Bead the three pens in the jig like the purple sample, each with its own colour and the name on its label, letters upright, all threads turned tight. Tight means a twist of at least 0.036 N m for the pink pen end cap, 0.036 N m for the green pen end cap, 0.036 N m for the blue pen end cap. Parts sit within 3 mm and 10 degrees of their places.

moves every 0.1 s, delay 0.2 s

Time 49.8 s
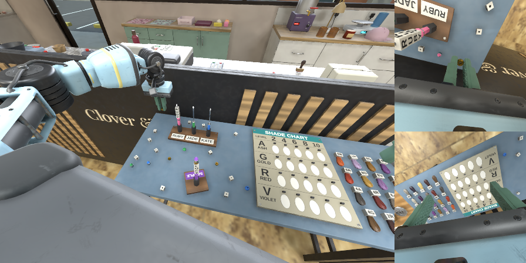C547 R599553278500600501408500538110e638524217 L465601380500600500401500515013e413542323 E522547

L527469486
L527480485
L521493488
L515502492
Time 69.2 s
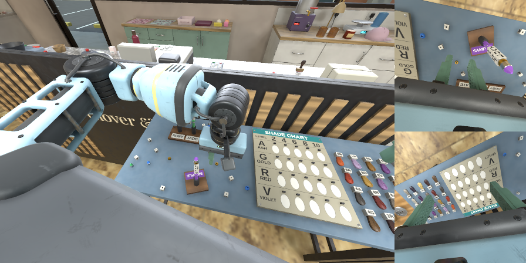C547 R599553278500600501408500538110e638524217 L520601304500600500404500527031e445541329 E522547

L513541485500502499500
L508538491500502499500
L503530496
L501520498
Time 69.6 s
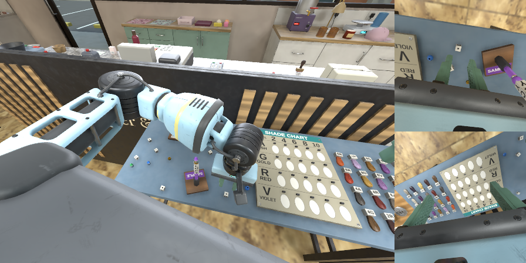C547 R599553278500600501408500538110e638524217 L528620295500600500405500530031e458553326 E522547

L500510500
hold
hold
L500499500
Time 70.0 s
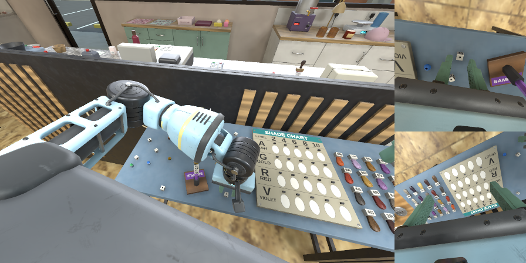C547 R599553278500600501408500538110e638524217 L528626294500600500405500530031e459556326 E522547

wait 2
Le503491501
Le507477502
L501500499e509470501
L501499499499501500500e510468499
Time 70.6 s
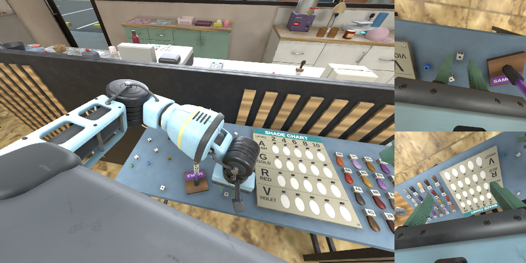C547 R599553278500600501408500538110e638524217 L528625294500600500405500530031e459555326 E522547

Le511468497
L500500500e512468495
Le514469493
Le511477494
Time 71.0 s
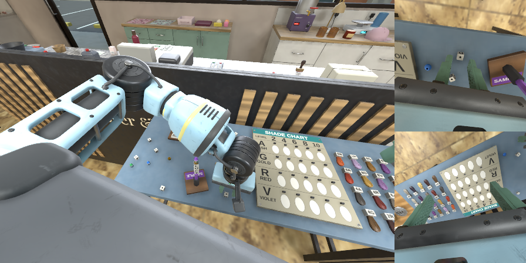C547 R599552278500600501408500538110e638524217 L528625294500600499405500531031e465537325 E522547

hold
hold
hold
hold
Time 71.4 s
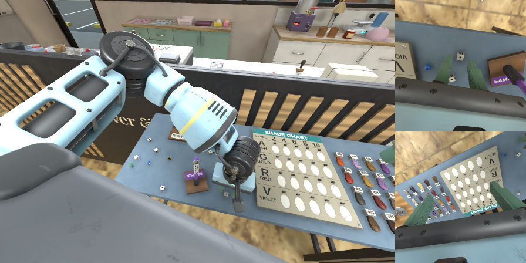C547 R599552278500600501408500538110e638524217 L528625294500600499405500531031e468531323 E522547

L500501500
L500509500500498500500
L499517501500497500500
L499517501500498500500
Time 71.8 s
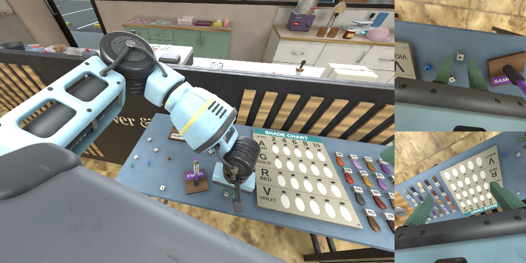C547 R599552278500600501408500538110e638524217 L528626294500600499405500531031e468532324 E522547

L500513500500499500479
L500507499
hold
L500500500
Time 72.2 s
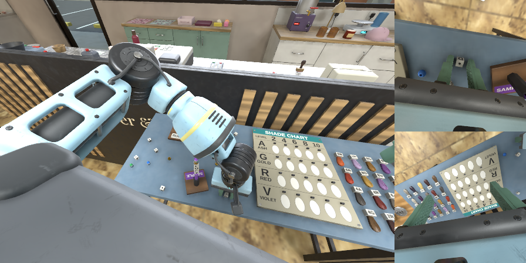C547 R599552278500600501408500538110e638524217 L528632294500600499404500528020e469536324 E522547

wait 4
L501488505
L501476512
L500469523500499500500
L499469533500498500500
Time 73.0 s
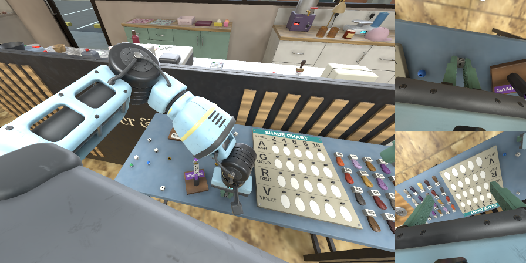C547 R599552278500600501408500538110e638524217 L528631295500600499404500528014e468535324 E522547

L498469538500498500500
L495469539500498500500e481483501
L492470539501498501500
L490471539501498500500
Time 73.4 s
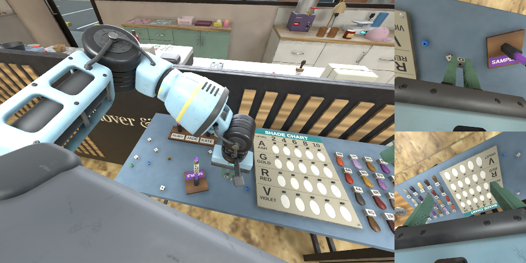C547 R599552278500600501408500538110e638524217 L528615310500600499403500525014e458526325 E522547

L487472538500498500500
L484473538500498500500
L482475538500498500500
L480476538500498501500
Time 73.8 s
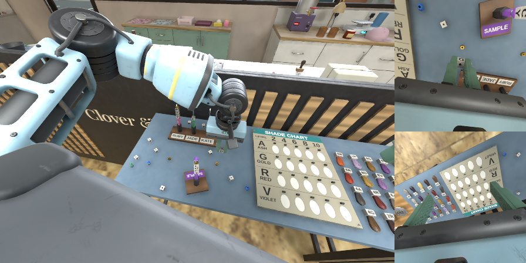C547 R599552278500600501408500538110e638524217 L523604325500600499403500523014e450523325 E522547

L477477537500497501500
L475479537e481494498
L474482538501498500500e483495498
L474485538501498500500e487498499
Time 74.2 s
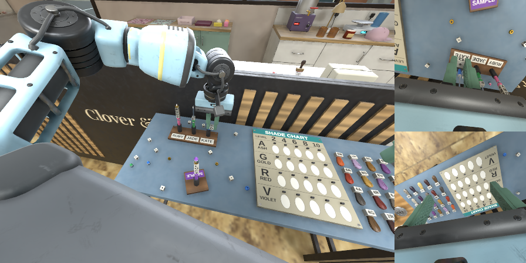C547 R599552278500600501408500538110e638524217 L513592344500600499402500519014e439520325 E522547

L476489537500498500500
L479493533500498500500
L485499526
L491501518
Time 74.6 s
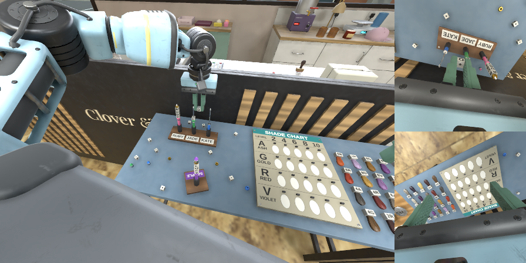C547 R599552278500600501408500538110e638524217 L503586359500600499401500517014e435520325 E522547

L496501509
hold
hold
hold
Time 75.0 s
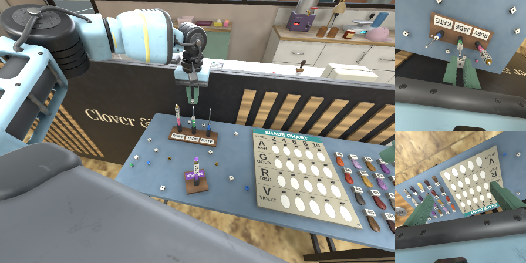C547 R599553278500600501408500538110e638524217 L499586367500600499401500516014e434522325 E522547

L501501499
L501504499
L500506498
L500506498500499500500
L500505499
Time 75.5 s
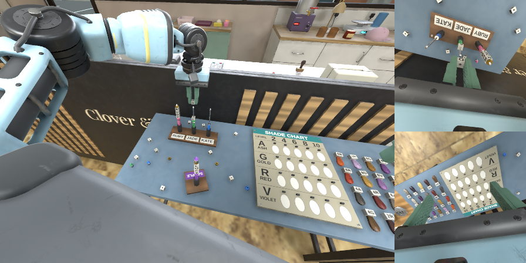C547 R599553278500600501408500538110e638524217 L499587367500600500401500516014e434522325 E522547

L500505500
L500506500
L500506500
hold
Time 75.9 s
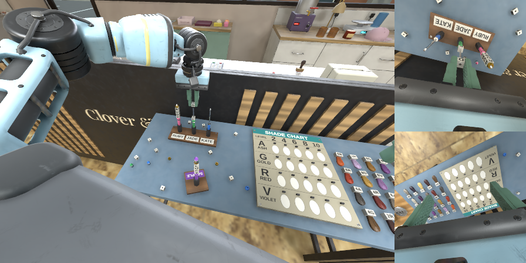C547 R599553278500600501408500538110e638524217 L499589367500600500401500515014e434523326 E522547

hold
hold
L500508500
L500516500
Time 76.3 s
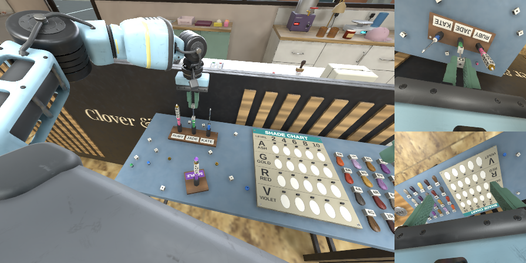C547 R599553278500600501408500538110e638524217 L499591367500600500401500515014e434524326 E522547

L500522500
L500523500
L500521500
L500515500e502504501
